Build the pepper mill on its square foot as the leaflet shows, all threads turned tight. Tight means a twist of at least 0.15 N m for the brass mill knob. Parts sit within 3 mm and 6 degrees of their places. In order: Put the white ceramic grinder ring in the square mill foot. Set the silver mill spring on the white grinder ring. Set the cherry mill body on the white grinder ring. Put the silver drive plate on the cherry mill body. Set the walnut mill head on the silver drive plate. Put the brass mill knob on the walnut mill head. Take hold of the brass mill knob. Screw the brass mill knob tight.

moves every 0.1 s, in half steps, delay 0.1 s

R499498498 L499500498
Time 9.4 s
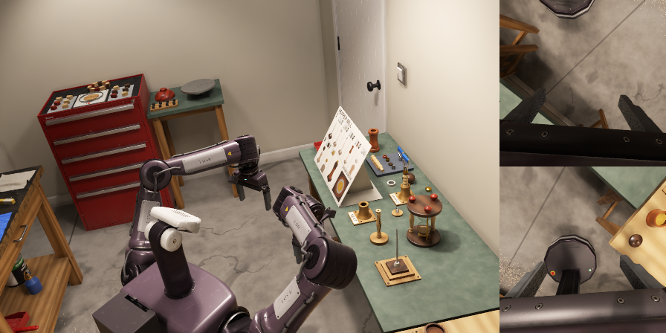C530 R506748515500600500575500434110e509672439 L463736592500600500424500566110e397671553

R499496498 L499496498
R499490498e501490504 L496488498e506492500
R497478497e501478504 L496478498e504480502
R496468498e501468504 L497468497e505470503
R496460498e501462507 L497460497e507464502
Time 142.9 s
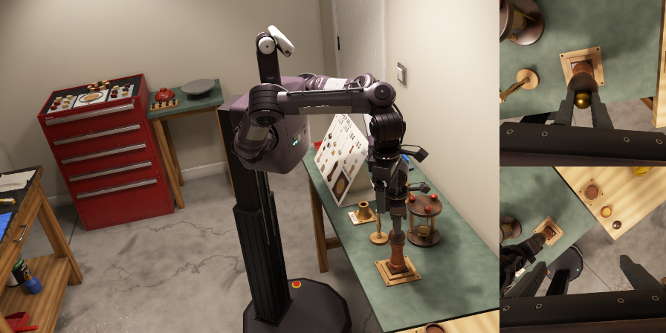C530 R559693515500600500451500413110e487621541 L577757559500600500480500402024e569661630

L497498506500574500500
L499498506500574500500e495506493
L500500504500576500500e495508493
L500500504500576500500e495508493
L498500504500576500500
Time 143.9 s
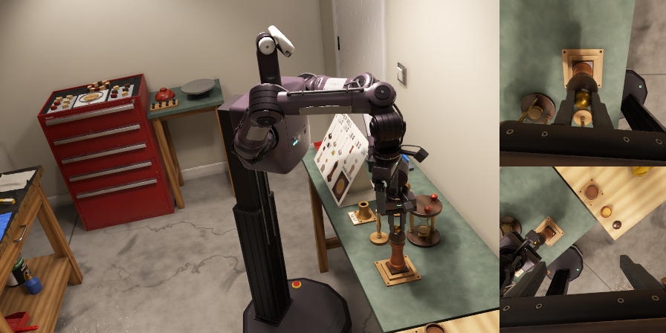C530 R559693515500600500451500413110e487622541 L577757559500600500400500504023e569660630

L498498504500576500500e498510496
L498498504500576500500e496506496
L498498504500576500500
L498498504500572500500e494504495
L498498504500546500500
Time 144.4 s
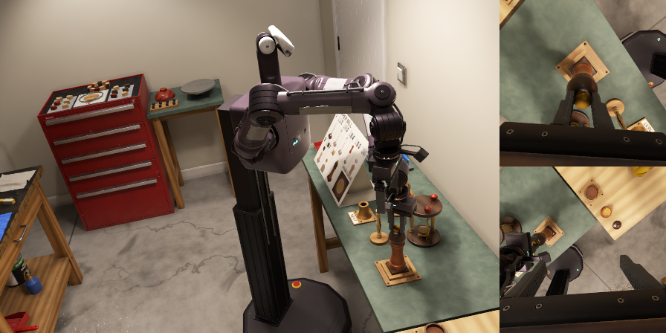C530 R559693515500600500451500413110e487621541 L577757559500600500425500566025e569660630

hold
L499498506
hold
L499498506500502500500
L499498506500520500500
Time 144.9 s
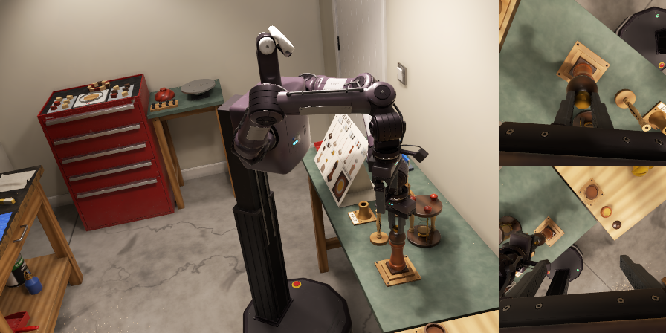C530 R559693515500600500451500413110e487622541 L577757559500600500440500580024e569661630

L500498504500536500500e497512494
L498498504500538500500
L498500504500534500500
L498500504500522500500
hold
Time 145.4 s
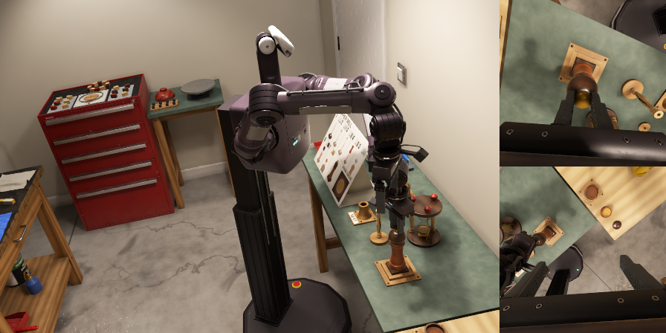C530 R559693515500600500451500413110e487621541 L577757559500600500462500593024e569661630

hold
hold
L498498504500524500500
L498498504500542500500
L500498504500542500500
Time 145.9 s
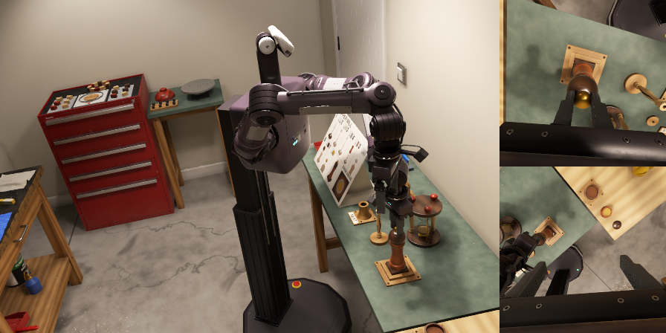C530 R559693515500600500451500413110e487622541 L577757559501600500471500596024e568660630

L499498506500534500500
L499498506500522500500
hold
hold
L500498504500500500522
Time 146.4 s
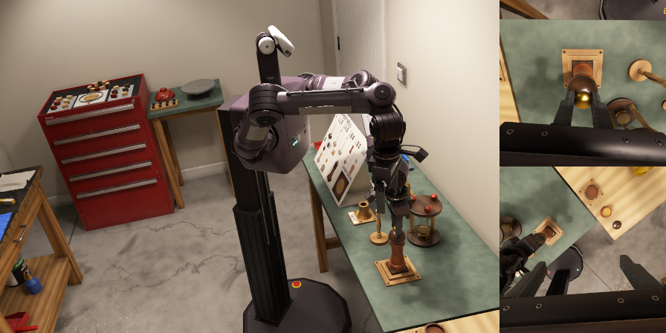C530 R559693515500600500451500413110e487621541 L577757559501600500495500600024e568658630

L500496504
L500480504
L501460508500500500529
L508440521
L518434540500500500524
L528442557
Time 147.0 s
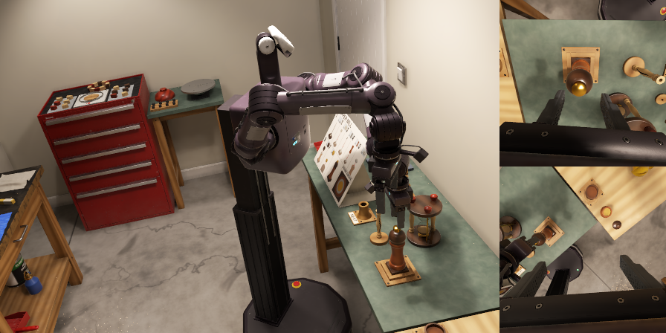C530 R559693515500600500451500413110e487621541 L578748561501600500495500600060e568652632

L535456566500500502505
L528470553
L518482536500500500500
L506492519
hold
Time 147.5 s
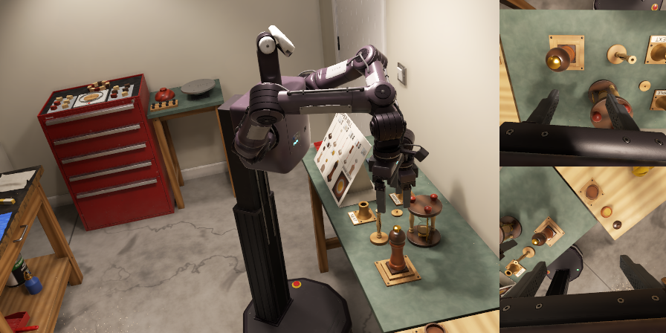C530 R559693516500600500451500413110e487622541 L586739574500600500495500600070e576643646

hold
hold
hold
hold
L501500506
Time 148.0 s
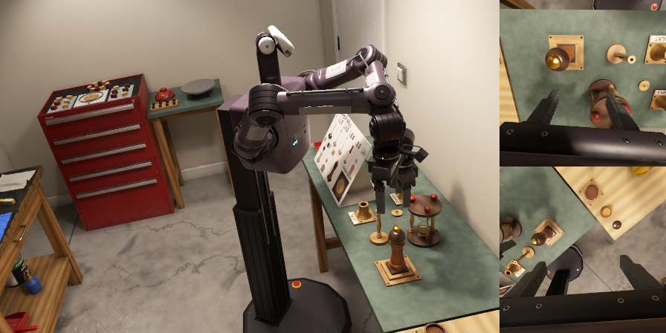C530 R559693515500600500451500413110e487622541 L585739574500600500495500600070e576642646

hold
hold
hold
hold
hold
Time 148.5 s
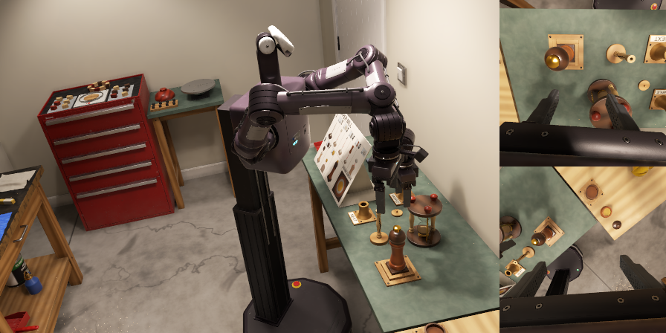C530 R559693515500600500451500413110e487622541 L586739574500600500495500600070e576642646

hold
hold
hold
hold
hold
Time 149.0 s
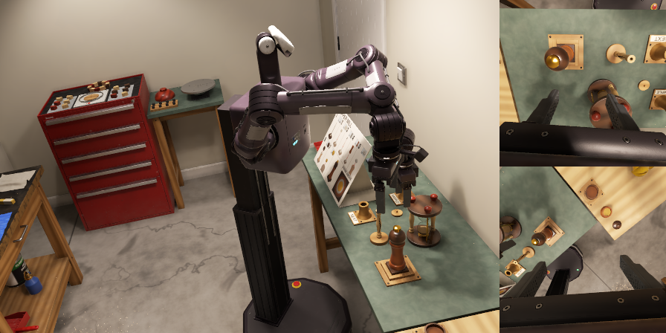C530 R559693515500600500451500413110e487622541 L586739574500600500495500600070e576642646

done
